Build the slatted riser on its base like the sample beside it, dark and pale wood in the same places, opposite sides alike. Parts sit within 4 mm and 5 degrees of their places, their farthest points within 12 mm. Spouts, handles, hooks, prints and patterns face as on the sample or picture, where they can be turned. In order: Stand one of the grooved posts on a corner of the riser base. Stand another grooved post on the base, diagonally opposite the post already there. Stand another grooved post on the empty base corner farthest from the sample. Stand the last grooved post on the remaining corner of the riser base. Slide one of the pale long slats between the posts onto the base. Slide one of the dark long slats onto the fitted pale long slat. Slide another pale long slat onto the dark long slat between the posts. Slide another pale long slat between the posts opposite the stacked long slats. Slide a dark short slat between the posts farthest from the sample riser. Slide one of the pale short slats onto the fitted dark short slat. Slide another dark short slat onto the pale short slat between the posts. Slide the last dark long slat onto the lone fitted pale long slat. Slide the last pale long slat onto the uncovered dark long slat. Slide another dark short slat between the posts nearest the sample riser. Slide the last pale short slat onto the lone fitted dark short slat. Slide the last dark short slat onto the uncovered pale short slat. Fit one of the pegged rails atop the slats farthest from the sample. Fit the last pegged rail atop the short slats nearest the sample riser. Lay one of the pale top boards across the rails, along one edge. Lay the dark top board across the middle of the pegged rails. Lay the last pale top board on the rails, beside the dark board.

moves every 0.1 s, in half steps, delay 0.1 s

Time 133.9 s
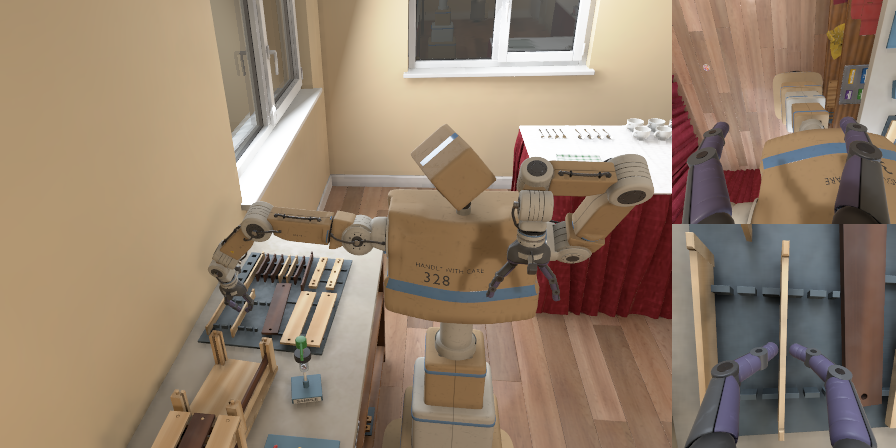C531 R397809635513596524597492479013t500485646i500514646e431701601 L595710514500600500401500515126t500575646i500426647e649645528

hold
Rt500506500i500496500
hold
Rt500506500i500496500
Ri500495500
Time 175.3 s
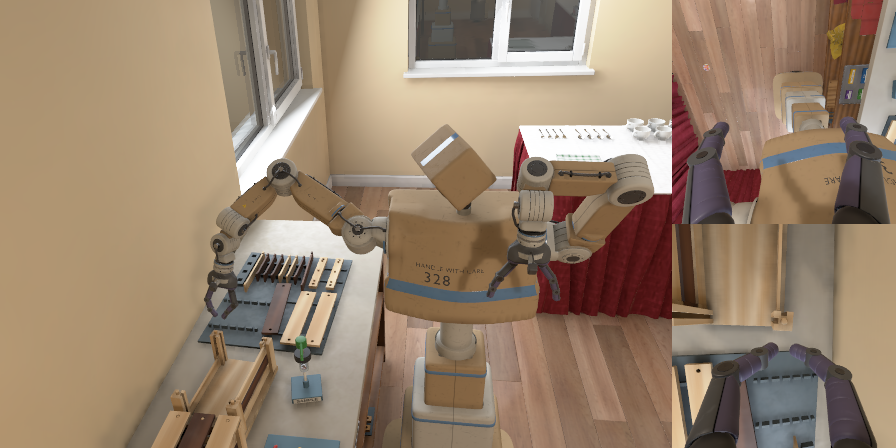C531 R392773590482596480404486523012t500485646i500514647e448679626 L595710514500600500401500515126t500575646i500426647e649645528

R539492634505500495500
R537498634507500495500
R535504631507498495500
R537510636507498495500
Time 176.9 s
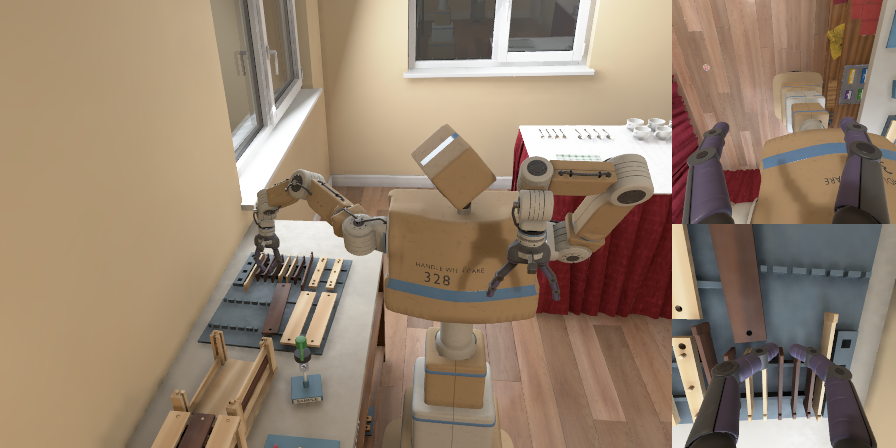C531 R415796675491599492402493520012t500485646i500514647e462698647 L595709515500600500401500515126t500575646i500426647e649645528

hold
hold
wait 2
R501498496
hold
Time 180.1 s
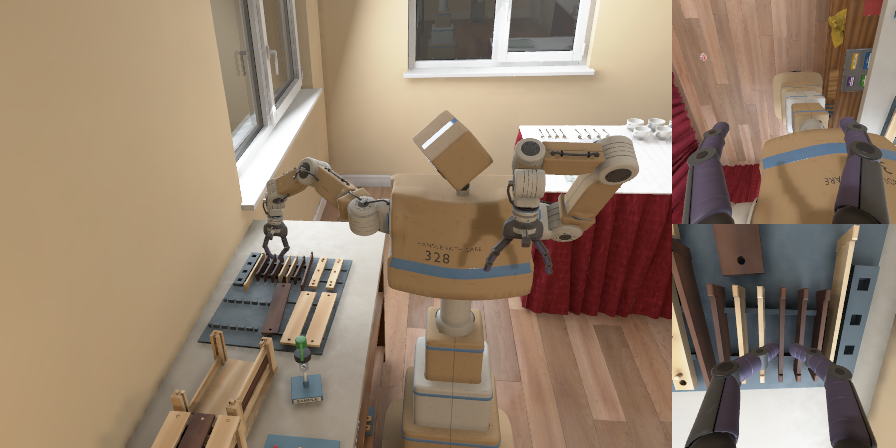C531 R420799701491599492402493520012t500485646i500514647e466699673 L599709541500600500401500515126t500575646i500426647e652645554

hold
hold
R500514500502502500500
R500532500
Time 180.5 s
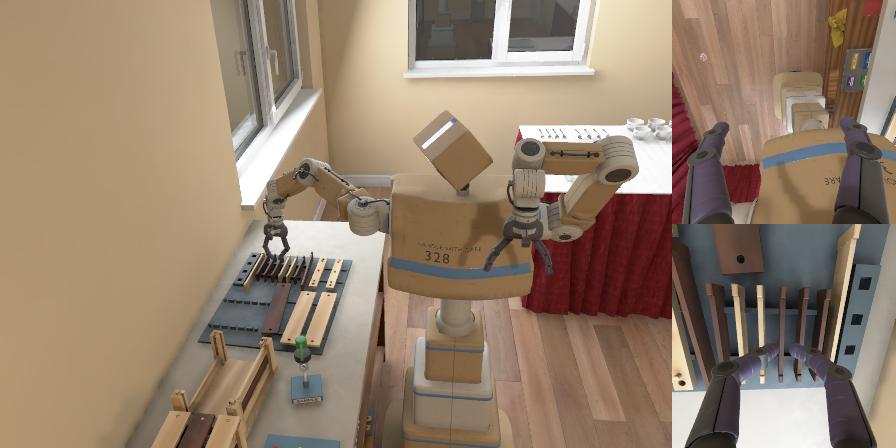C531 R420800701491599493402492520012t500485646i500514647e466701673 L599709541500600500401500515126t500575646i500426647e653645554

R500536500
R502530502
R504518501
R502510498e498524500
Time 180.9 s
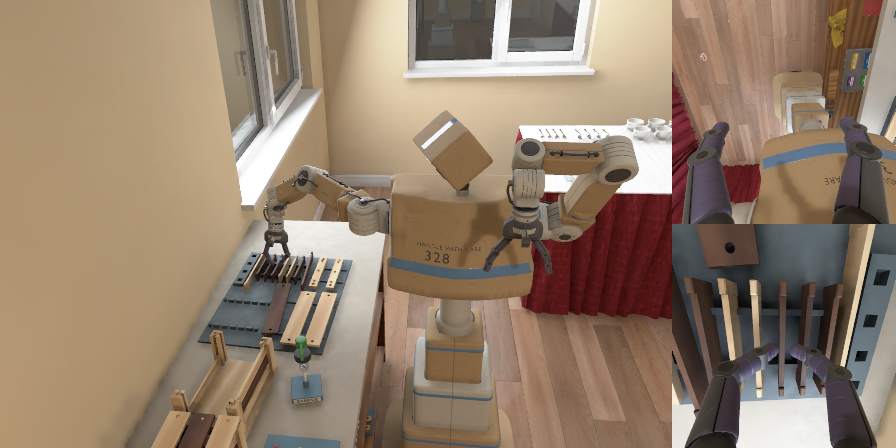C531 R419807701491599493402492521012t500485646i500514647e465707673 L599709541500600500401500515126t500575646i500426647e653645554

Re500516498
R502500498
hold
R502496500
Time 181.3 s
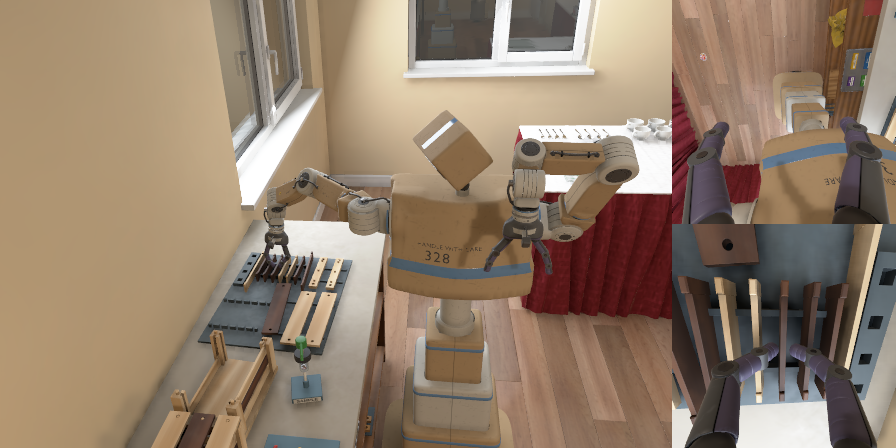C531 R419808701491599493402492521012t500485646i500514647e465709673 L599709541500600500401500515126t500575646i500426647e653645554

hold
hold
Rt500505500i500495500
hold
Rt500505500i500495500
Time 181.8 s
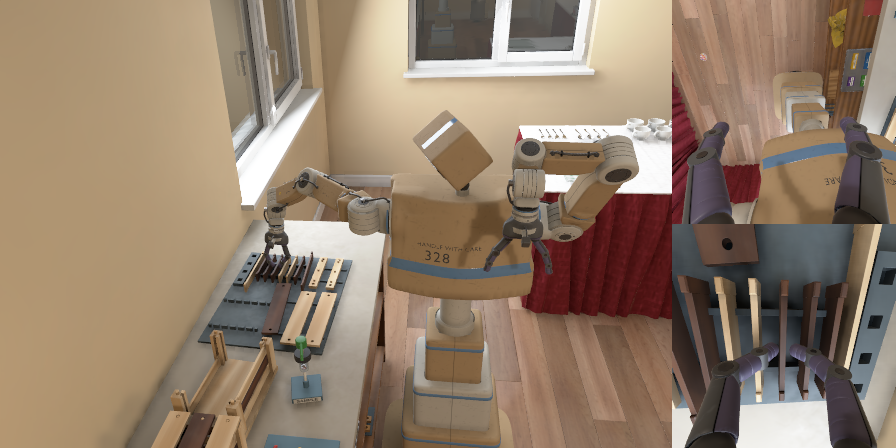C531 R419808701491599493402492521008t500488646i500512647e465709673 L599709541500600500401500515126t500575646i500426647e653645554

Rt500503500i500495500
Rt500511495i500485493
Rt500521488i500470482
Rt500528482i500461471
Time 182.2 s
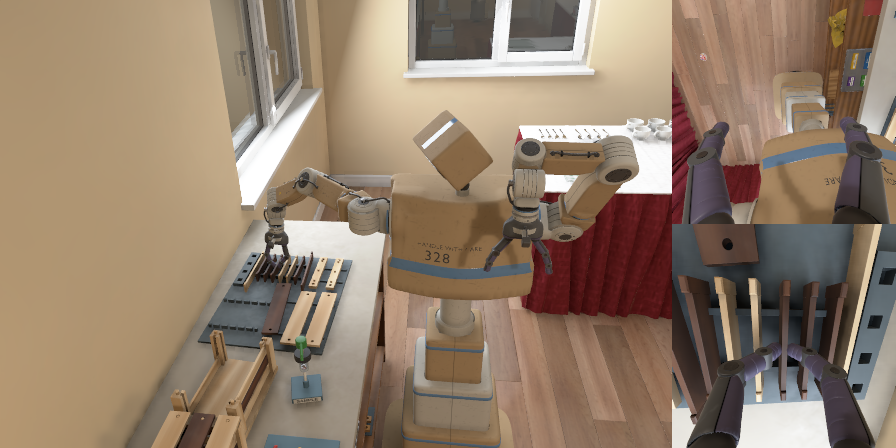C531 R419808701491599493402492521002t500491646i500509647e465709673 L599709541500600500401500515126t500575646i500426647e653645554

Ri500462472
R502492498t500527483i500461472
R502484498500498500500
R504474499
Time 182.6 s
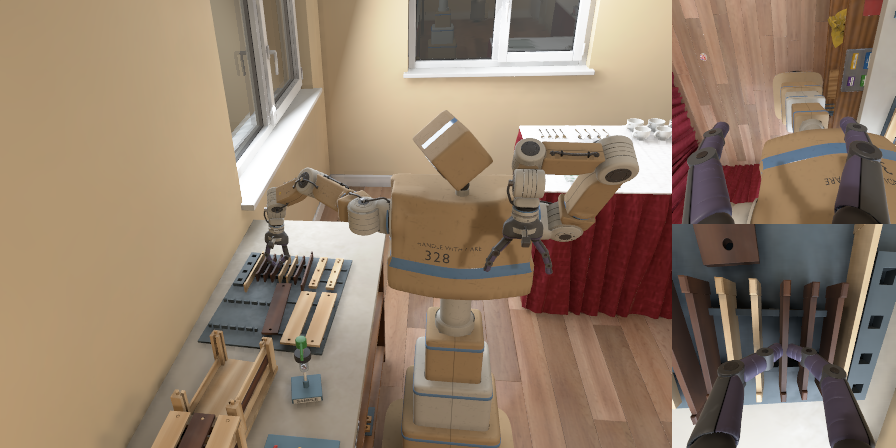C531 R419807701491599493402492521000t500492645i500509646e465707673 L599709541500600500401500515126t500575646i500426647e653645554

R504466499
R502464500
R502468498498500500500
R502476498
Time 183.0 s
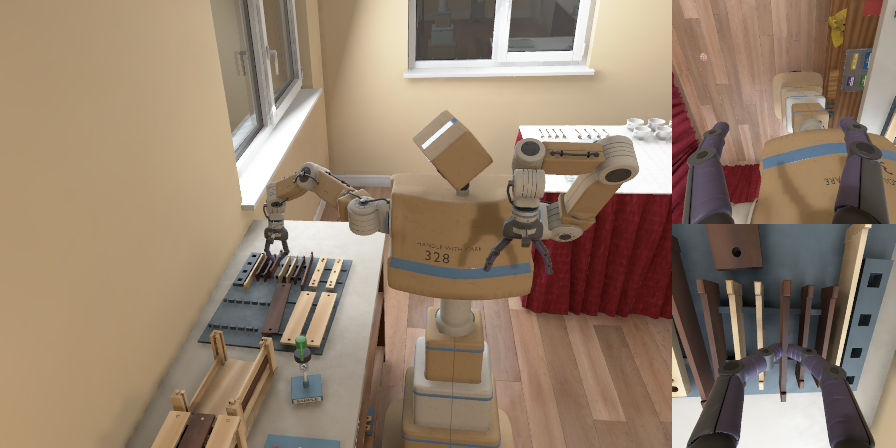C531 R420801701491599493402492520000t500492645i500509646e466702674 L599709541500600500401500515126t500575646i500426647e653645554

hold
hold
hold
R501476494500498500500
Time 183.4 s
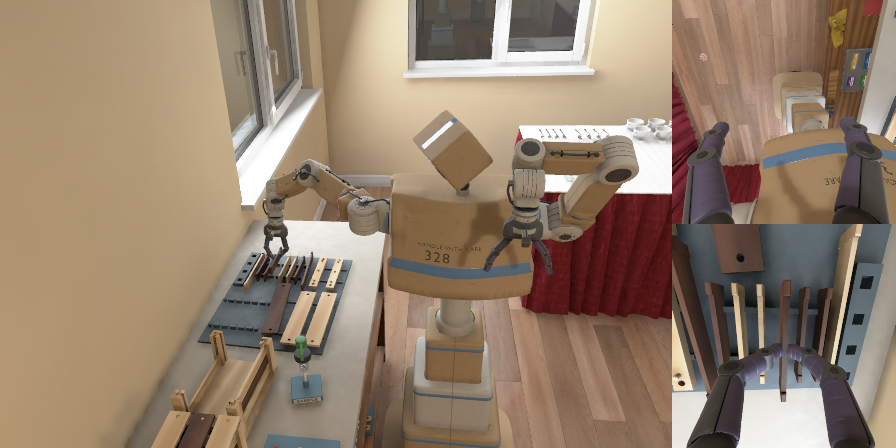C531 R420800701491599493402493520000t500492645i500509646e466702674 L599709541500600500401500515126t500575646i500426647e653645554

R501452486500496500500
R498436461500488500500
R494432429500476500500
R491436400500466500500e508422479
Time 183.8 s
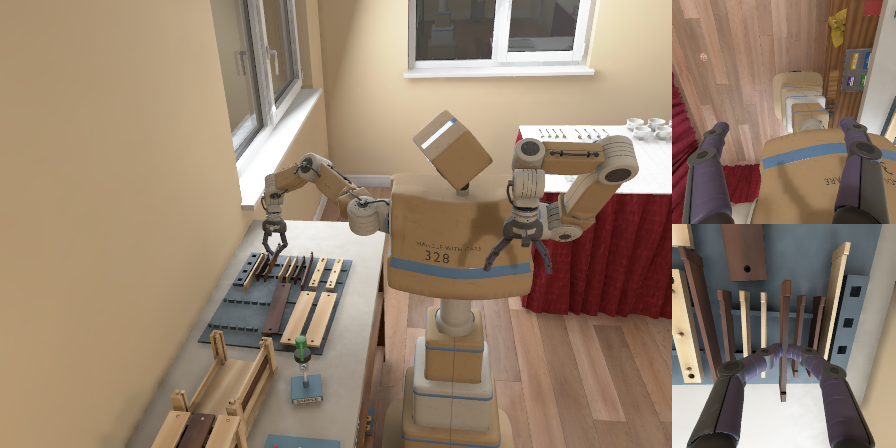C531 R419790695492599492401493514000t500492645i500509646e469690673 L599709541500600500401500515126t500575646i500426647e653645554

R489442382500458502500e498420467
R489452371500456502500e491430462
R488458367498454502500
R488464367498454500500
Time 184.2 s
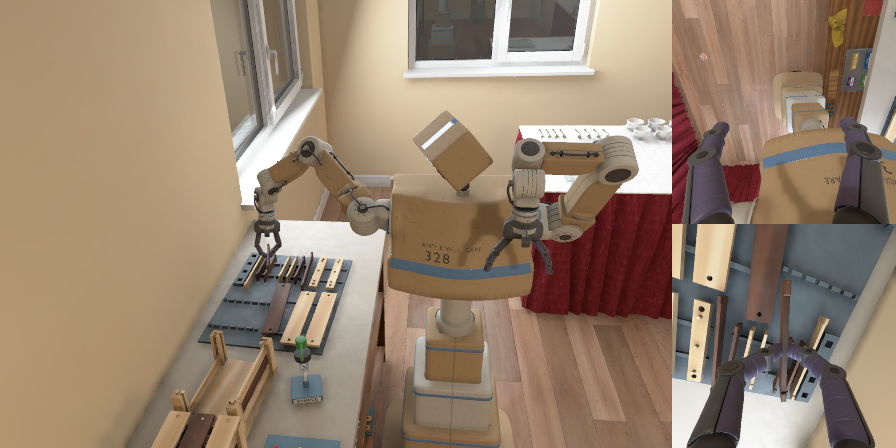C531 R417779670493599492402492484000t500492645i500509646e468675666 L599709541500600500401500515126t500575646i500426647e652645554

R488468365498454500500
R488470363498454502500
R488474365498454502500
R488476365498452502500
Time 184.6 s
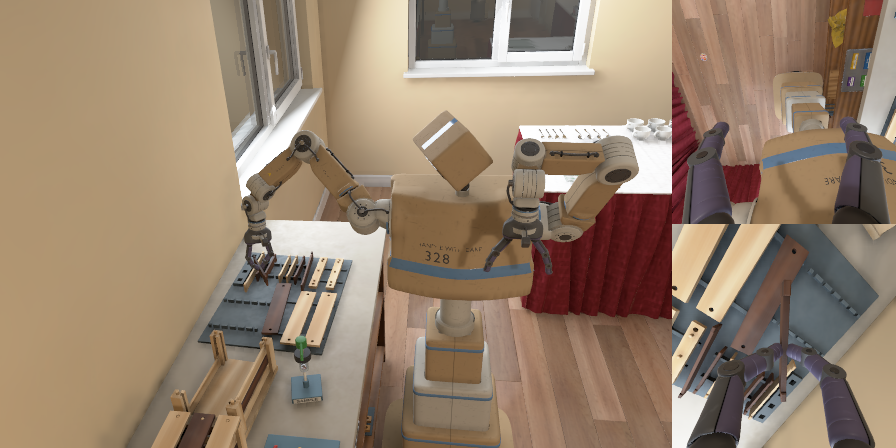C531 R414773642496599489413491452000t500492645i500509646e462668656 L599710540500600500401500515126t500575646i500426647e652645554

R488478365496452501500
R488480365496454501500
R489482367498454502500
R488486367498454502500
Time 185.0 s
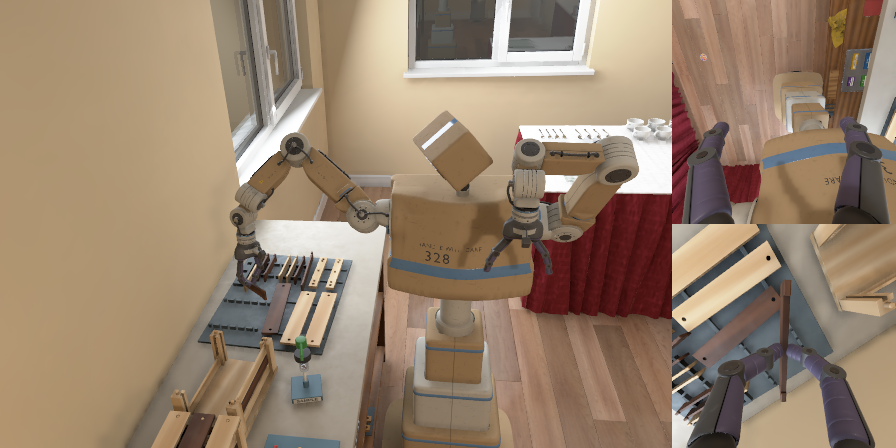C531 R411769616499599488431490428000t500492645i500509646e455667647 L599710540500600500401500515126t500575646i500426647e652645554

R488488365498454502500
R488494373498456502500e458514412
R490498386498460502500
R495506411496470499500
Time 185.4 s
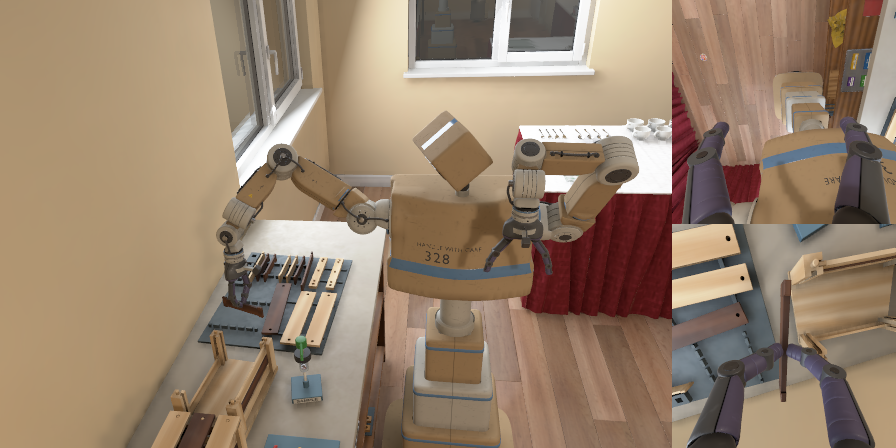C531 R408767585503599488462490408000t500492645i500509646e444670625 L599710540500600500401500515126t500575646i500426647e653645554

R497514434496478499500
R498518467498488502500
R502518492
R502512502
